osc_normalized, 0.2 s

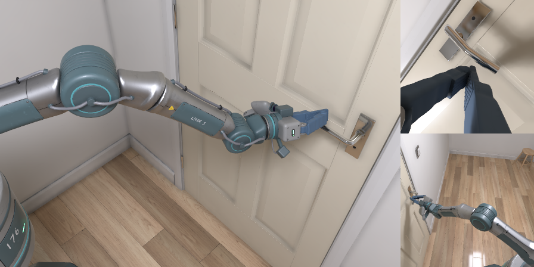R 946 253 1055, 95 31 -7, -31 85 -42, 0. Camera 631 -477 1782, -1 67 -74, 100 1 0

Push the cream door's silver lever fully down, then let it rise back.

[-0.008, 0.018, -0.079, -0.192, -0.086, 0.072, 1.00]
